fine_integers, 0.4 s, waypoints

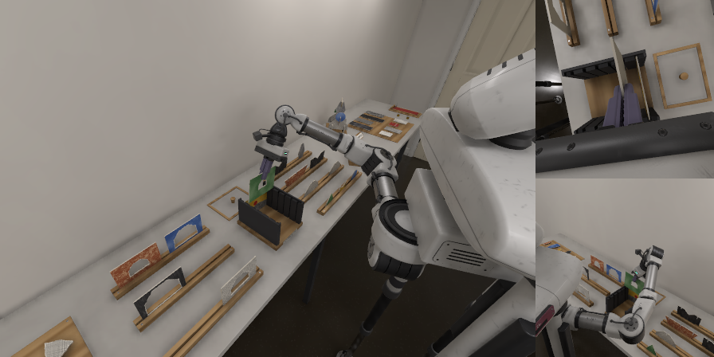R 638 -269 218, 20 43 -88, 90 -43 0, 2. Base. Camera 444 440 753, 19 -78 -60, -96 -26 3
63765,-26853,21783,-23776,-15083,-5947,200,0,0,0

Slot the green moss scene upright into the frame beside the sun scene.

63616,-27156,21131,-23826,-15121,-5853,7,-10,1,0
